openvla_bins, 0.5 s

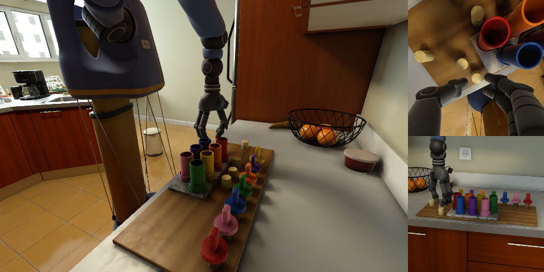R 34 1 764, 2 93 36, -86 20 -48, 32, tips 0 -28 177, 15 27 179, -15 27 178. Base. Camera 365, -2 -93 -37

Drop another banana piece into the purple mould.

128 134 131 128 128 128 54 128 128 128 128 128 128 128 128 128 128 128 128
